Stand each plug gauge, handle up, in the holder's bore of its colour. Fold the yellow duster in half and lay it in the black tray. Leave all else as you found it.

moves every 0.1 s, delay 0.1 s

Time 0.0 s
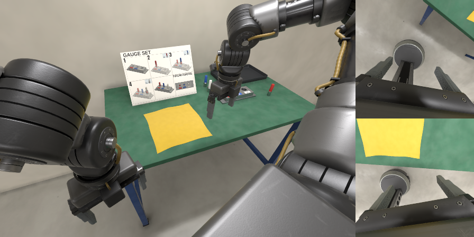C542 R543597369500600500579500561110e593503342 L468597287500600500579500561110e414504268

hold
R500500501
R501499505502500501500
R503498512504501504500
R506496520506502506500
R510496528509502508500
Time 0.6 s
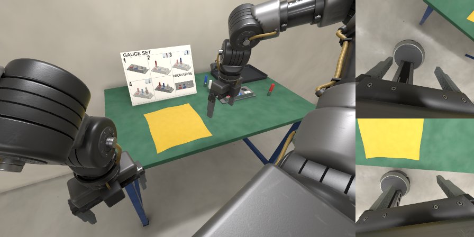C542 R543596371499600502579500561110e595504341 L468597287500600500579500561110e414504268

R513496535511503510500e532526493
R517497540513503511500e537535492
R521498545515504511500e536541492
R523502546516505510500e535548492
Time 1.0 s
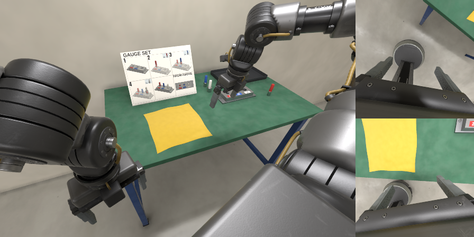C542 R548595385485598516581503558110e607513338 L468597287500600500579500561110e414504268

R524507547516505509500e531556494
R522513546515505508500e525563497
R519520544514505507500
R512527541512504505500e508570503
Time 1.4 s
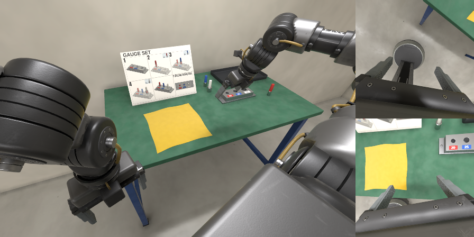C542 R557597403474589537585502553110e619534336 L468597287500600500579500561110e414504268

R503532537510503503500e496568508
R494535533508502502500e486566511
R481534530507500501500e476564515
R473534526506498499500e469556517
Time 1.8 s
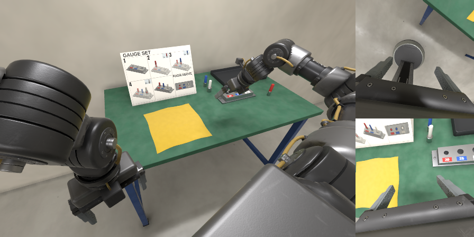C542 R559609418470581550587501550110e618562339 L468598287500600500579500561110e414504268

R465530521505497497500e464547518
R460526517503496497500e461539518
R459520514503495497500e461531517
R461516510502494496500e464525514
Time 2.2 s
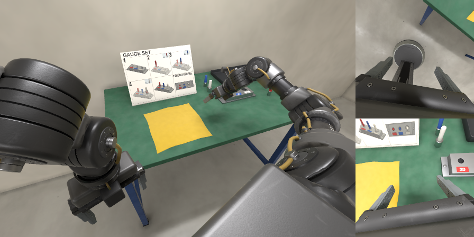C542 R546621427470579553584496553110e605581345 L468597287500600500579500561110e414504267

R465511507502495496500e468518512
R471506505502496497500e475511509
R480504503501497498500e483507506
R489501501
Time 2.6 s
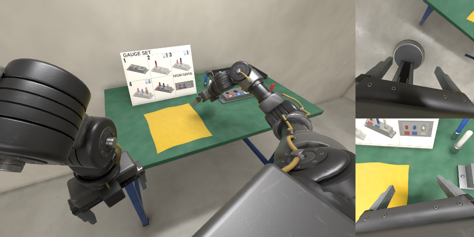C542 R532627431470579553580490559110e592589350 L468598287500600500579500561110e414504268

hold
hold
hold
hold
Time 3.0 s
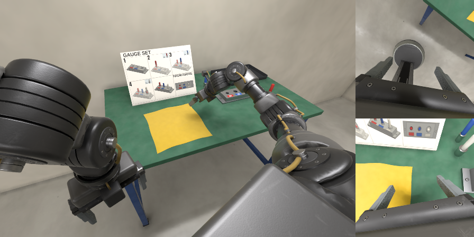C542 R530627431470579553579490560110e589590352 L468598287500600500579500561110e414504268

hold
B500500497
B500500490
B500500482
B500500473
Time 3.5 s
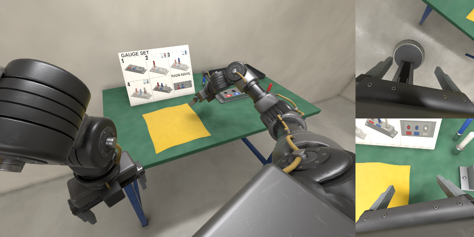C542 R530627431470579553579490560110e589590352 L468598287500600500579500561110e414504267

R502500500 B500500465
B500500458
B500500451
R501500499 B500500445
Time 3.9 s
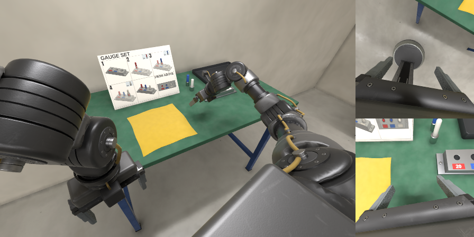C542 R530627431470579553579490560110e587590353 L468598287500600500579500561110e413504266

L501500500 B500500439
B500500433
R501499500 B500500429
R501499500 B500500425
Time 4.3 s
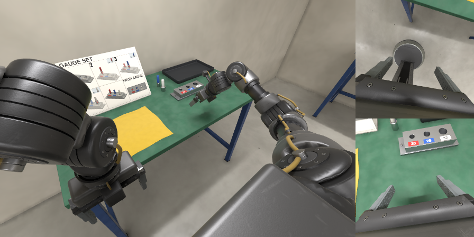C542 R530627431470579553579490560110e586590353 L468598287500600500579500561110e413504265

B500500422
B500500418
B500500418
B500500416
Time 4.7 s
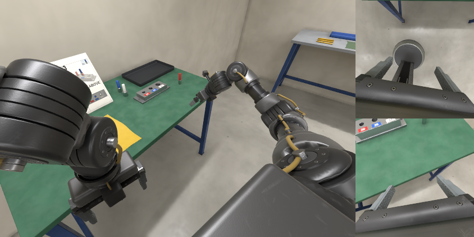C542 R530627431470579553579490560110e586590354 L468598287500600500579500561110e413504265

B500500416
R501499499 B500500418
B500500420
B500500421
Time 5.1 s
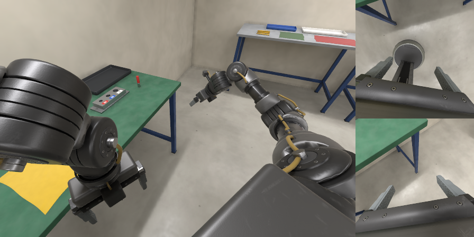C542 R530627431470579553579490560110e586590353 L468598287500600500579500561110e413504265

B500500425
R499500500 B500500430
B500500434
B500500439
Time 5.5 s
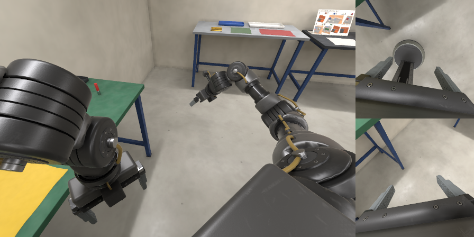C542 R530627431470579553579490560110e587590353 L468598287500600500579500561110e413504265

B500500445
R499499500 B500500453
B500500459
B500500467
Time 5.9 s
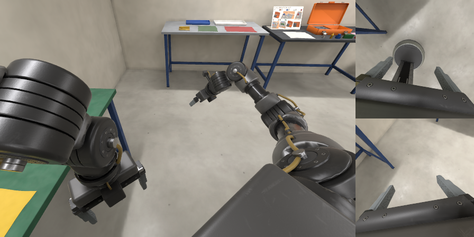C542 R530627431470579553579490560110e588590352 L468598287500600500579500561110e413504266

R498500499 B500500474
L499500499 B500500482
R498500500 B500500491
B502500498
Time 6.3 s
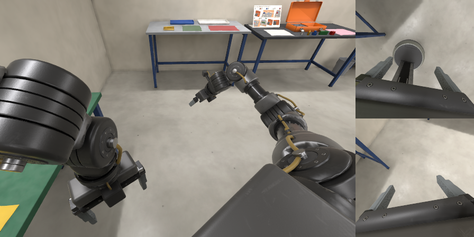C542 R530627431470579553579490560110e589590352 L468598287500600500579500561110e414504267

B508500500
R499500500 L498500500 B517500501
B527500501
B536500500
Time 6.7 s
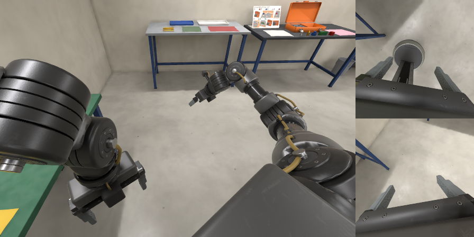C542 R529627431470579553579490560110e590590351 L468597287500600500579500561110e414504268

B544500500
B551500500
B556500500
B561500500
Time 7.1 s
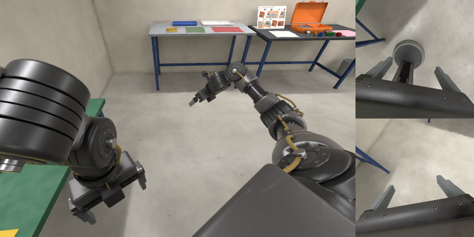C542 R529627431470579553579490560110e591590349 L468597287500600500579500561110e415504266

B565500500
B568500500
B571500500
B569500500
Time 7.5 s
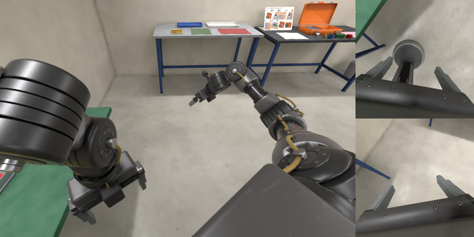C542 R529627431470579553579490560110e592590349 L468597287500600500579500561110e416504265

B568500500
B565500500
B562500500
B557500500
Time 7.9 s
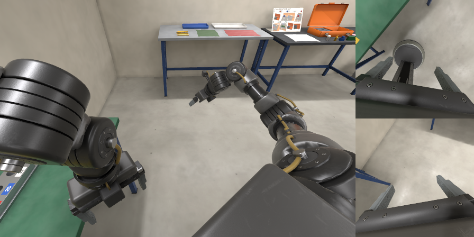C542 R530627431470579553579490560110e592590349 L468598287500600500579500561110e416504265

B552500500
B545500500
B537500500
B528500500
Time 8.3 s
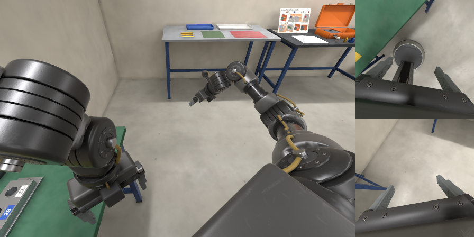C542 R530627431470580553579490560110e591590349 L468598287500600500579500561110e415504265

B520500500
B511500500
B503500503
B499500509
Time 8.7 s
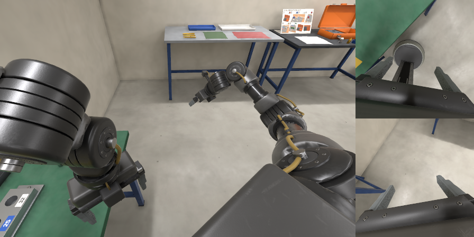C542 R530627431470580553579490560110e590590351 L468598287500600500579500561110e414504267

L501499498 B499500519
B500500530
R496500500 B500500540
B500500548
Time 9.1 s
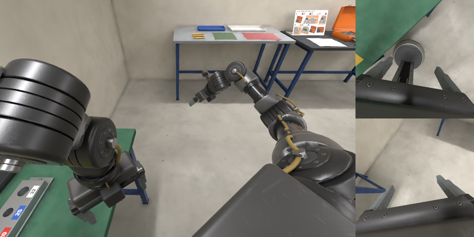C542 R529627431470579553579490560110e591590350 L468597287500600500579500561110e414504269

R498499500 L499500499 B500500555
R500499499 B500500563
R499500499500499500500 B500500569
R498500500 B500500573
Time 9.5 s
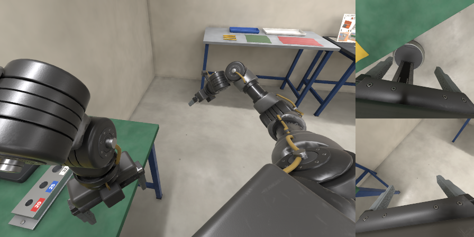C542 R529627431470579553579490560110e592590350 L468597287500600500579500561110e415504270

B500500577
L499500499 B500500579
B500500581
B500500581
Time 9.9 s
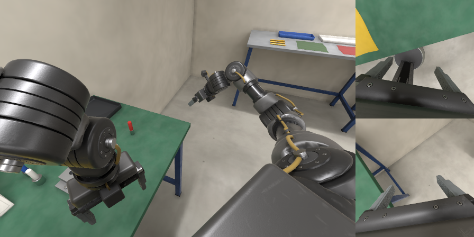C542 R529627431469579552579490561110e593590349 L468598287500600500579500561110e415504270

B500500579
B500500577
B500500573
B500500568
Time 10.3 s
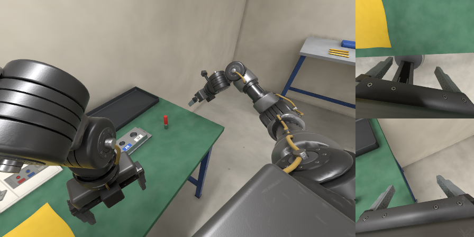C542 R529627431470579553579490561110e593590349 L468598287500600500579500561110e415504270

B500500561
B500500554
R501500499 B500500545
R502500499 L501499500 B500500537
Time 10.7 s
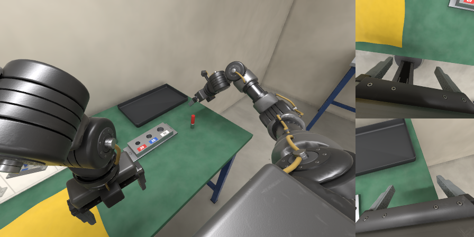C542 R529627431470579553579490561110e591590350 L468598287500600500579500561110e415504269

B500500527
R502499500 B500500518
R502500500 L501500500
R502500500
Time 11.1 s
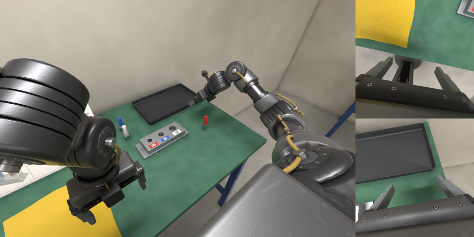C542 R529627431470579553579490561110e590590351 L468597287500600500579500561110e414504268

hold
hold
hold
hold
